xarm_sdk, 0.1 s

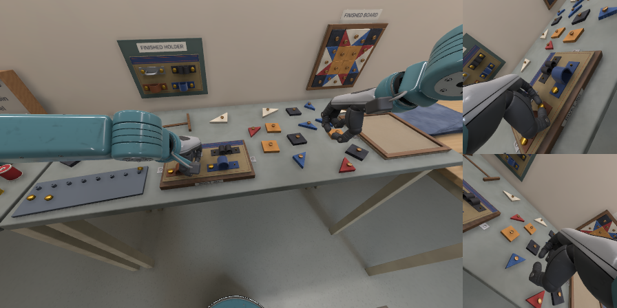R 473 -309 132, 0 0 -100, 100 0 0, 4, tips 18 33 107, 18 61 108, 6 44 74. L 504 50 33, 1 0 -100, -93 36 0, 3, tips 18 -34 106, 19 -58 108, 6 -45 63. Base. Head -9 46. Camera 207 -12 381, 69 -11 -72, -15 -99 0
right.set_servo_cartesian([473.0, -309.0, 131.6, -180.0, -0.2, 89.9])
right.set_gripper_position(39)
right.move_thumb(17.9, 32.8, 106.5)
right.move_index(17.9, 60.7, 108.2)
right.move_middle(6.4, 43.6, 74.5)
left.set_servo_cartesian([503.7, 49.7, 32.6, -179.8, 0.2, -111.1])
left.set_gripper_position(25)
left.move_thumb(17.9, -33.8, 105.9)
left.move_index(18.6, -58.4, 108.3)
left.move_middle(6.3, -44.7, 62.8)
base.move(0.0, 0.0, 0.0)
head.move(-8.8, 45.7)

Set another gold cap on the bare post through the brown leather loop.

right.set_servo_cartesian([473.0, -309.0, 131.7, -180.0, -0.2, 89.9])
right.set_gripper_position(35)
right.move_thumb(18.0, 32.8, 106.5)
right.move_index(17.8, 60.5, 108.0)
right.move_middle(6.3, 43.0, 74.1)
left.set_servo_cartesian([503.1, 49.4, 27.2, -179.8, 0.2, -111.1])
left.set_gripper_position(0)
left.move_thumb(17.9, -35.8, 105.4)
left.move_index(19.1, -54.9, 106.3)
left.move_middle(6.3, -44.8, 62.7)
